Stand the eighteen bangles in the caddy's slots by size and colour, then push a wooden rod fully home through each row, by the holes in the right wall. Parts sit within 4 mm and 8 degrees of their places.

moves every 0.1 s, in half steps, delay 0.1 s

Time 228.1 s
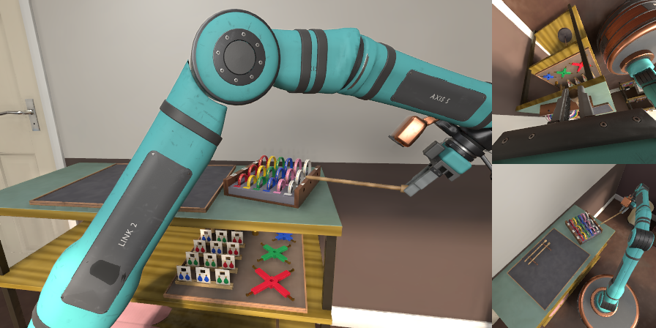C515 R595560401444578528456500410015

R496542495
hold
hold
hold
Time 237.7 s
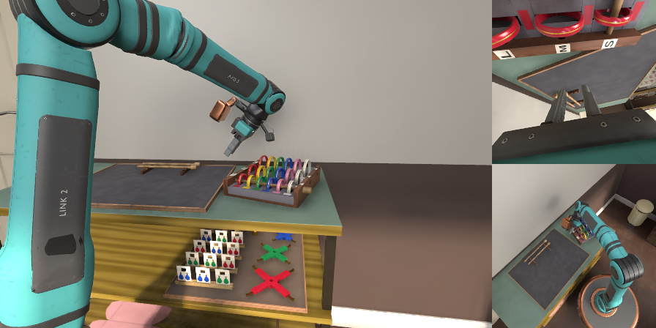C515 R481550479442579518470500405029

R384524582500486500500
R385526581501486502500
R388528582501486502500
R396532574503486501500
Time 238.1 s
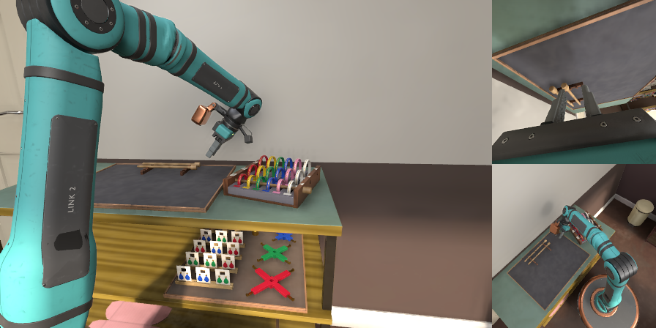C515 R463555492440579513478499403029

R409534566503488501500
R432536549
R455532532500494500500
R476524515
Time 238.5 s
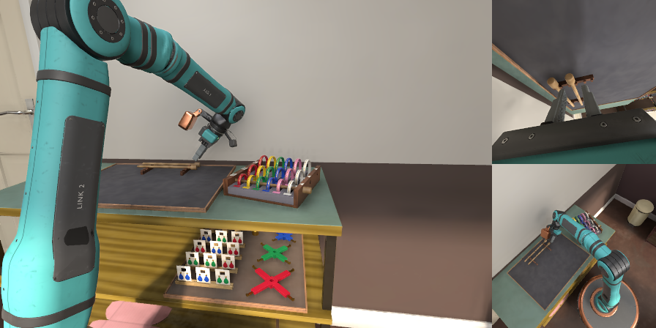C515 R450560503439579510484500401029

hold
hold
hold
hold
R499516498
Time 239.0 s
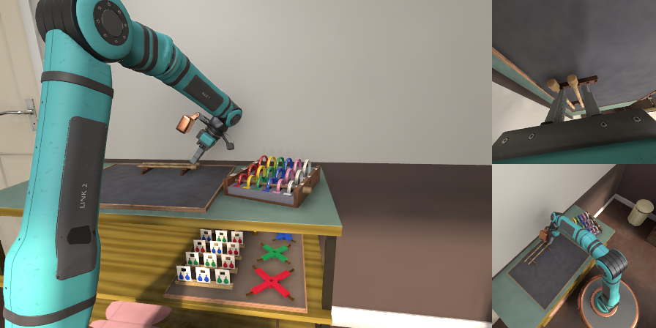C515 R448563504439579509485500401029

R499532498
R499542498
R499538498
R499524498
